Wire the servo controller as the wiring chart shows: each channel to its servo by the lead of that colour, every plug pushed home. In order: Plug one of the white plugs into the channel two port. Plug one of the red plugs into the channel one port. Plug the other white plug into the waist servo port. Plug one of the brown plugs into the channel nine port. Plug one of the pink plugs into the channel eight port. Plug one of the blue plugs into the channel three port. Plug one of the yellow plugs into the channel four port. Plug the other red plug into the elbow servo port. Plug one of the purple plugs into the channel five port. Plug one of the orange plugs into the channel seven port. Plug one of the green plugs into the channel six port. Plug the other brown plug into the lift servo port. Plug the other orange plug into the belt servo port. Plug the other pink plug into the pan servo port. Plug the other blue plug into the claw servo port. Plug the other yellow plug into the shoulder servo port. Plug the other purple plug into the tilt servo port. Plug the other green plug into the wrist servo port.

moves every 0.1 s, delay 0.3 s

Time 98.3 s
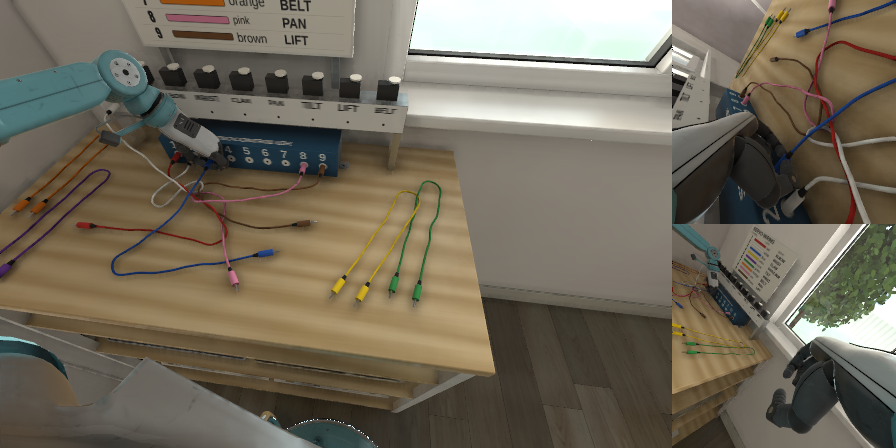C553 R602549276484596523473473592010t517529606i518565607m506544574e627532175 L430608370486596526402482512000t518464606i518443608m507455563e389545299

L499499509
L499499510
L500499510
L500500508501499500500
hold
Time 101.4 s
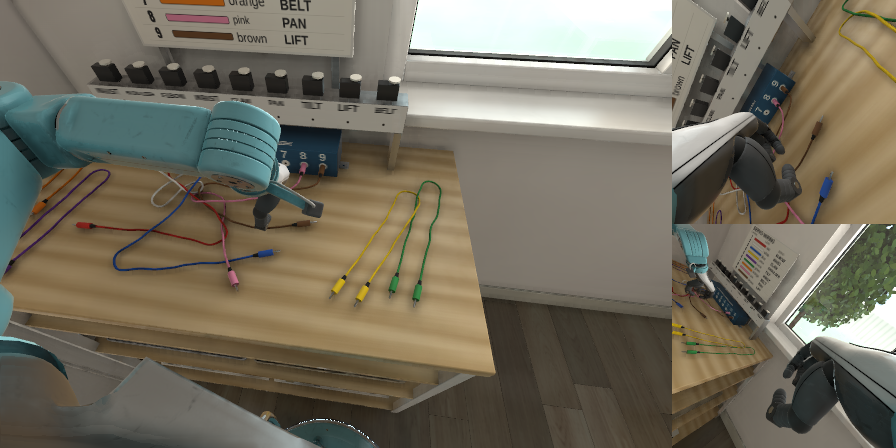C553 R602549276485596523473473592010t517529606i518565607m506544574e627531175 L475595323475596487503488401010t517470606i518435608m506456574e420544320

L532502474501466501500e558478501
L531504474500467500500e552479496
L527509476500470500500e545484493
L522514480500475501500e535490493
L515514486500483500500e524495494
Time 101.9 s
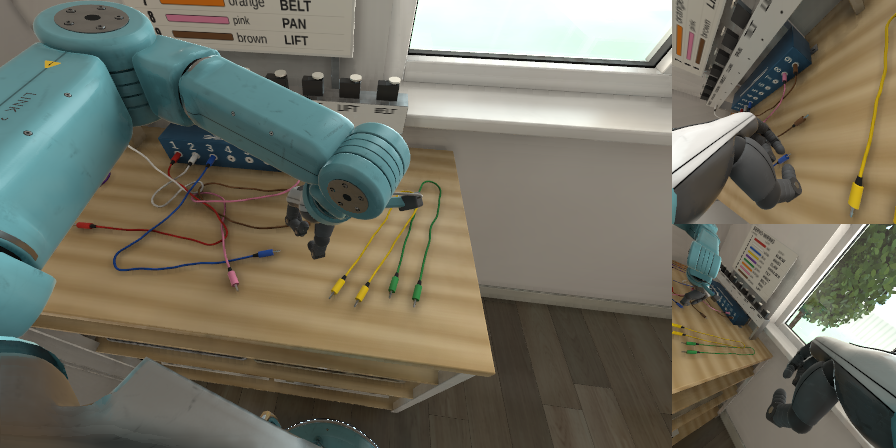C553 R602549276485596523473473592010t517529606i518565607m506544574e627532175 L493596308484596476561490422010t517470606i518435608m506456574e453530324

L509511492500490500500e514498496
L504506497500495500500e506496498
L502503499e502495499
Le502496499
hold
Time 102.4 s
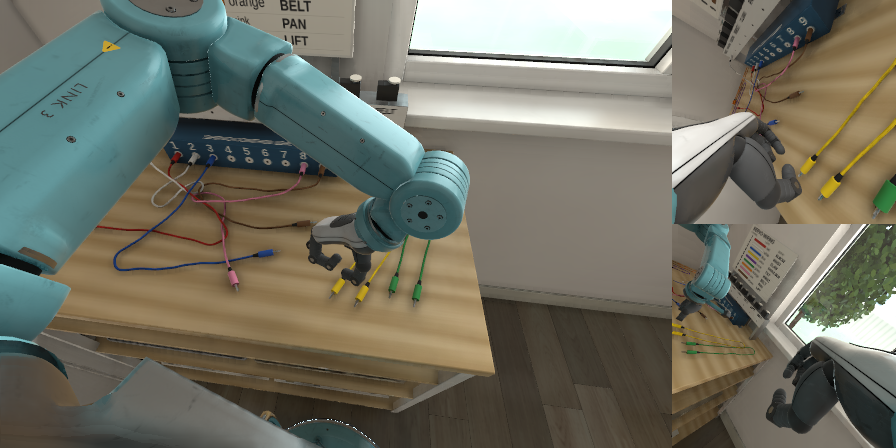C553 R602549276485596523473473592010t517529606i518565607m506544574e627532175 L502602300492596472584492447010t517470606i518435608m506456574e465527321

hold
hold
L500507500500501499500
L500515501500502499500
L500521501500502500500
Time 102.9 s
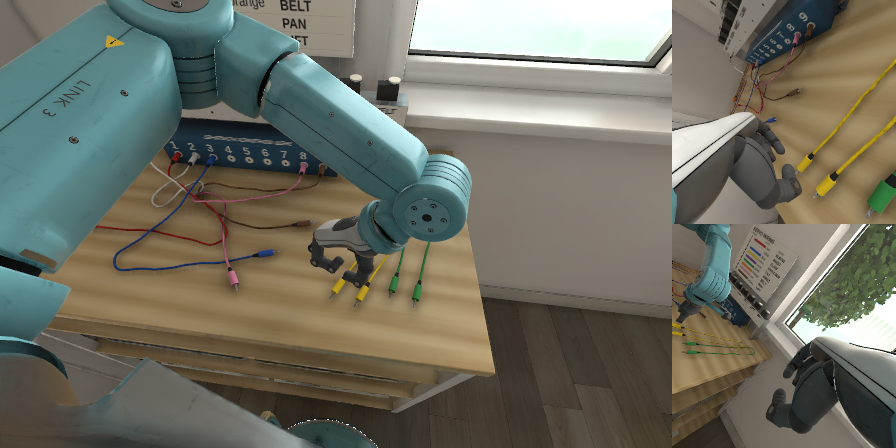C553 R602549276484596523473473592010t517529606i518565607m506544574e627532175 L502603300492596472585491448010t517470606i518435608m506456574e466526321

L501521501
L501516500500501500500
L500510500
L499505500
hold
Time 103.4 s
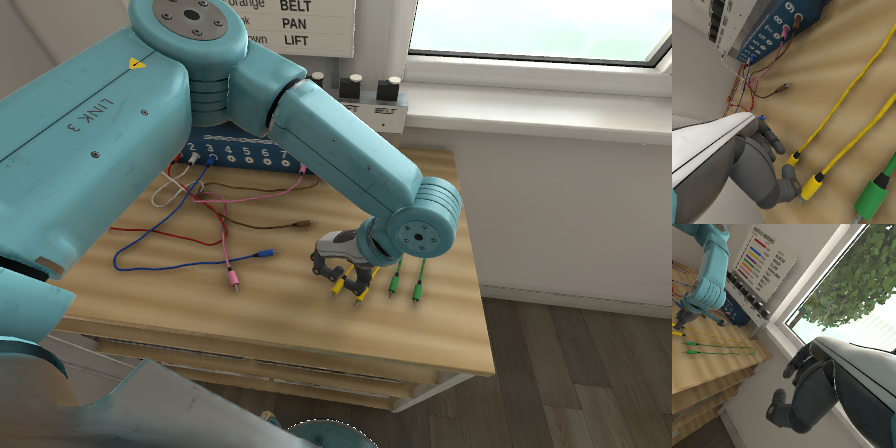C553 R602549276484596523473473592010t517529606i518565607m506544574e627532175 L502612301492596472583491445010t517470606i518435608m506456574e467532321

Lt500501500
hold
Lt500498500i500503500
L501500501t500495500i500505500
L501501501
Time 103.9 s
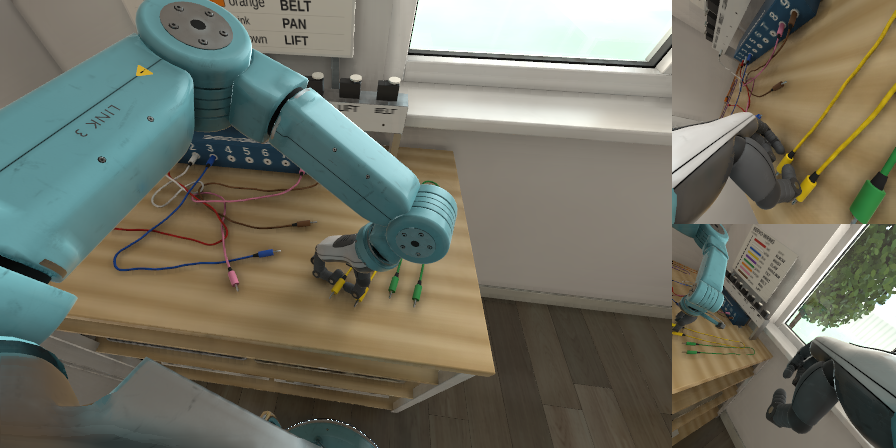C553 R602549276484596523473473592010t517529606i518565607m506544574e627532175 L502613301492596472583491445010t517470606i518435608m506456574e467533321

Li501505500
Li501505500
Li501505500
Lt500504500i500505500
Lt500500499i500502499
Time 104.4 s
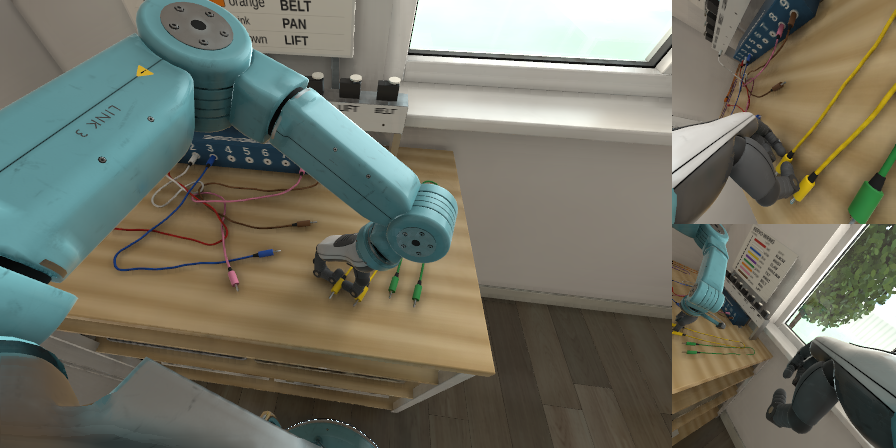C553 R602549276484596523473473592010t517529606i518565607m506544574e627532175 L502613301492596472583491445002t517466606i518441608m506456574e467533321

L501500500t501494497i501505496m500500497
L501495500t502488494i502508494
L500489500m500500497
L499482501t501494497i501505497m500500497
L499478500t500496498i500504498m500500497
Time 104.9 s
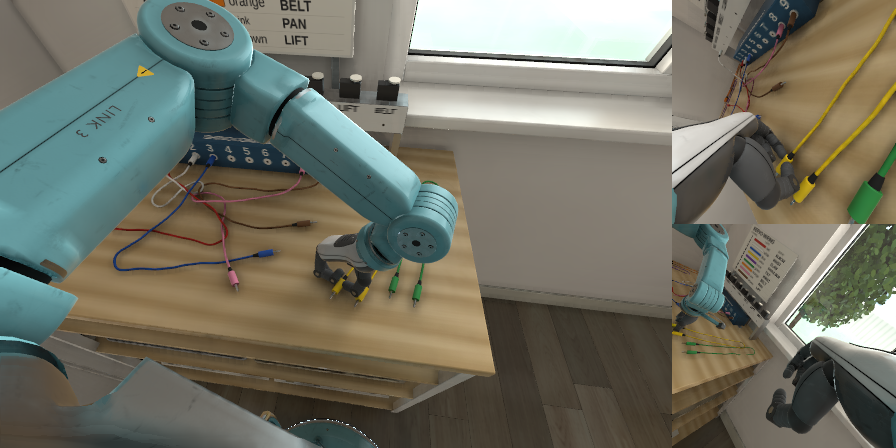C553 R602549276484596523473473592010t517529606i518565607m506544574e627532175 L503613301492596472583491445002t518467606i519444607m506456573e468533321

L500480500m500500497
L500486500m500500497
L500493500m500500497
hold
Lm500500497
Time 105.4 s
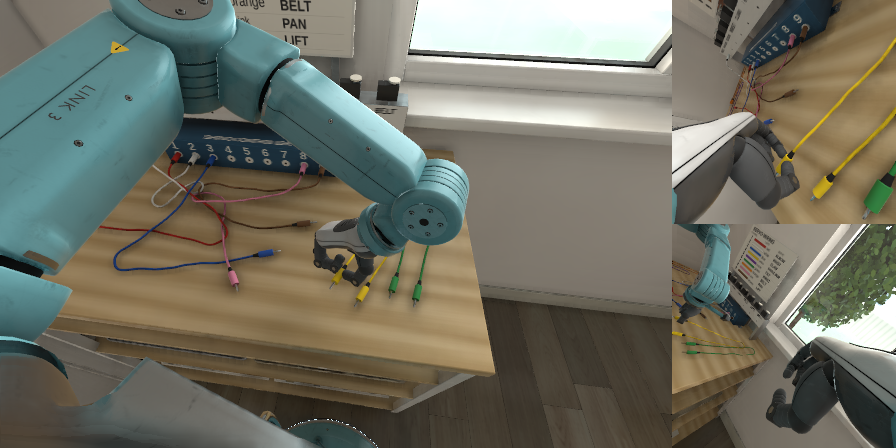C553 R602549276484596523473473592010t517529606i518565607m506544574e627532175 L502603301492596472583491445001t518466606i519443608m506456568e465527321

hold
L500500501500501500500
L501499507500505500500m500499498
L501498516500510499500
L500496529500519498500e492484499
L500494539500527498500e489477498
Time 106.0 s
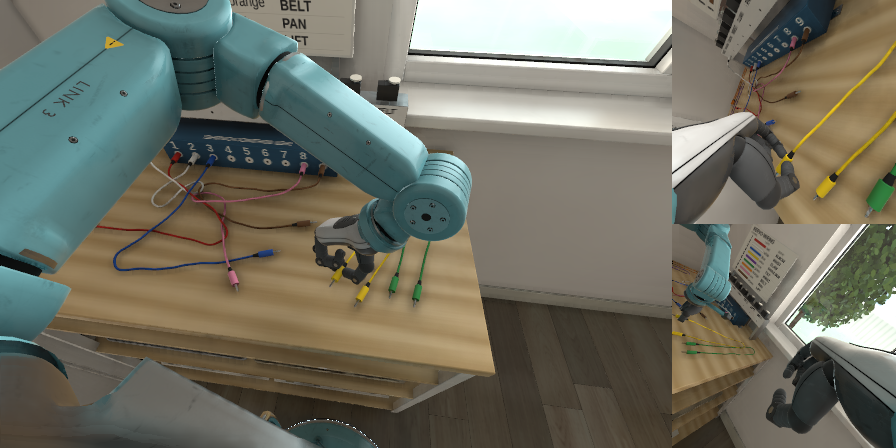C553 R602549276484596523473473592010t517529606i518565607m506544574e627532175 L502602301492596472582491444001t518466606i519443608m506456564e465526321

L501493546500531498500t500495497i501505497e482481500
L501493548499533498500t500494496i501506496
L501493550499534498500t500492496i501507496
L501493550499534497500t500491495i502509495
L501493549499534497500t501490494i502510494
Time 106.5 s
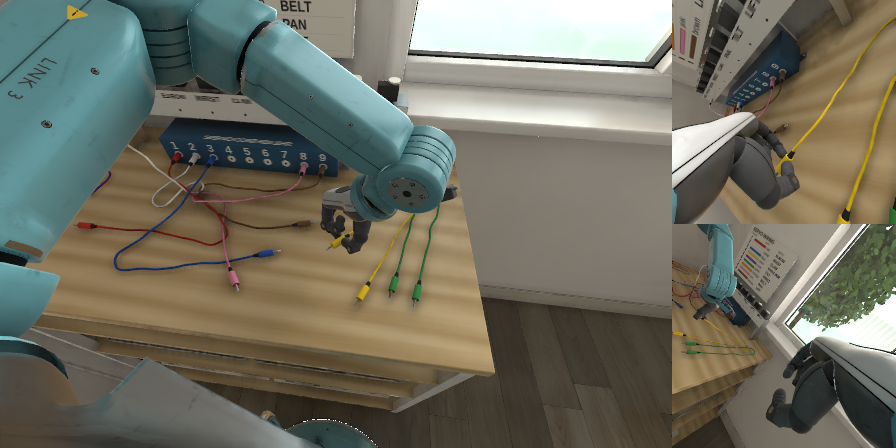C553 R602549276484596523473473592010t517529606i518565607m506544574e627532176 L502600320484596477551488415002t518466606i519443608m506455563e457519321

L499494547499534498500t501489494i502511494
L491495540498534498500
L480497530498534498500t501487493i503513493
L467499519498534498500
L457501509498534499500e437503486
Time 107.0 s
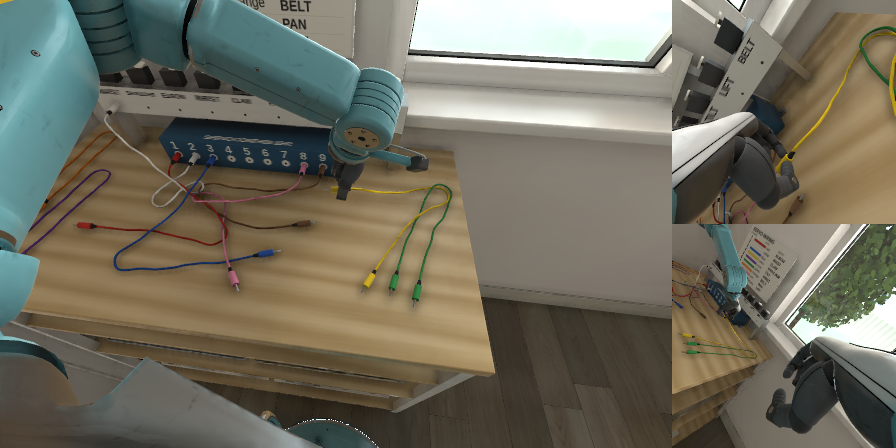C553 R602549276484596523473473592010t517529606i518565607m506544574e627532175 L502596346475596487491484402002t518466606i518443608m506455563e441519322

L451502504498534499500
L449503501497533500500
L449503501497533501500
L449503502497534501500
L449502502498534501500
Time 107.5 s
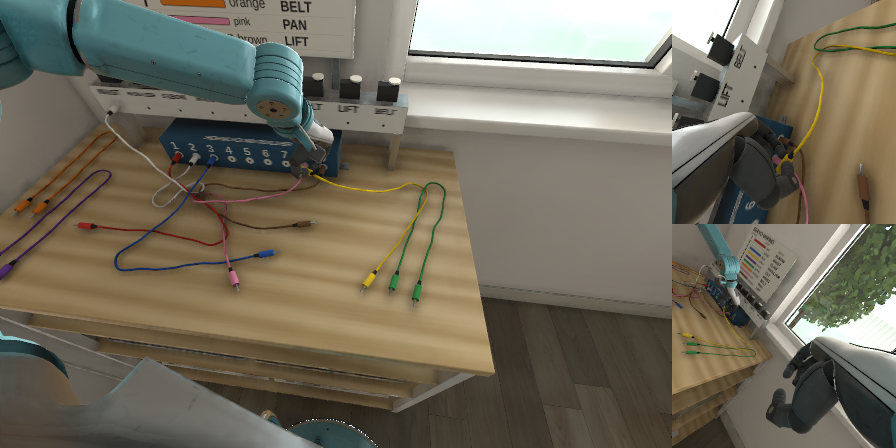C553 R602550276484596524473473592010t517529606i518565607m506544574e627532176 L481597354473596499435481426002t518466607i518444608m506455563e409523314

L449502502498534502500
L450503502498534502500
L454505503498532502500
L464508509499525502500
L476512515499517502500
